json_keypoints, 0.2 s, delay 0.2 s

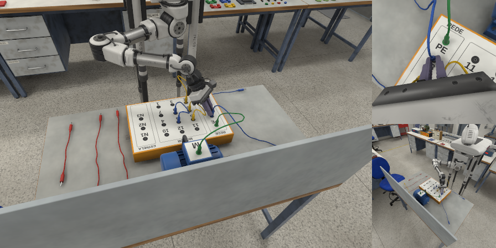R 665 59 84, 41 39 -83, 70 -71 1, 11. Base. Camera 1272 -268 746, -63 23 -74, 29 96 5
{"arm": {"points": [616.6, 11.7, 183.3, 654.5, 69.6, 84.0, 676.1, 47.6, 84.2]}, "base": [0.0, 0.0, 0.000]}

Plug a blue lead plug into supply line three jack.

{"arm": {"points": [617.4, 12.1, 184.4, 658.3, 65.9, 84.6, 672.5, 51.3, 84.7]}, "base": [-0.1, 0.1, 0.000]}
